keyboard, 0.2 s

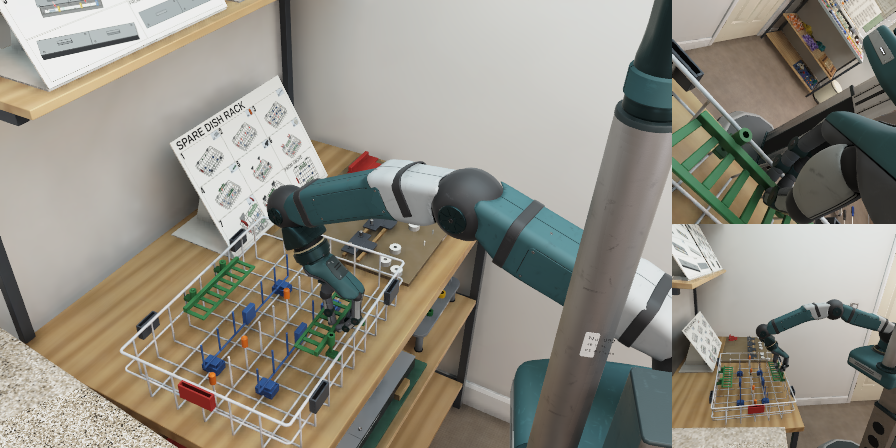R 5 876 912, -11 99 -8, 89 6 -46, 3, tips 15 37 124, 23 55 125, 6 55 125. Base. Camera 998, 0 58 81, 100 0 0

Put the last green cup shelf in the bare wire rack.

> f1 x2
